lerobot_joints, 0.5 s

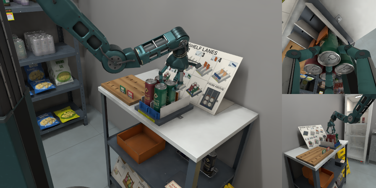R joints -10 33 79 28 -88 150, 546 146 153, -19 5 -98, -66 -75 9, 48, tips 0 -32 152, 28 16 152, -29 17 152. Torso joints 834. Base. Camera 315 -748 600, 9 87 -48, 100 -10 2
{"j1.pos": -9.9, "j2.pos": 32.9, "j3.pos": 79.0, "j4.pos": 27.8, "j5.pos": -88.2, "j6.pos": 150.2, "grip.pos": 33, "thumb_x.pos": 0.0, "thumb_y.pos": -31.7, "thumb_z.pos": 151.8, "index_x.pos": 28.0, "index_y.pos": 16.1, "index_z.pos": 151.9, "middle_x.pos": -28.6, "middle_y.pos": 16.5, "middle_z.pos": 152.1, "t1.pos": 833.5, "forward.pos": 0.0, "left.pos": 0.0, "turn_left.pos": 0.0}

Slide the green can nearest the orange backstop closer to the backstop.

{"j1.pos": -9.9, "j2.pos": 32.8, "j3.pos": 79.1, "j4.pos": 27.8, "j5.pos": -88.3, "j6.pos": 150.3, "grip.pos": 39, "thumb_x.pos": 0.0, "thumb_y.pos": -37.7, "thumb_z.pos": 152.1, "index_x.pos": 33.4, "index_y.pos": 19.3, "index_z.pos": 152.3, "middle_x.pos": -33.6, "middle_y.pos": 19.1, "middle_z.pos": 152.6, "t1.pos": 833.4, "forward.pos": 0.1, "left.pos": 0.0, "turn_left.pos": 0.0}
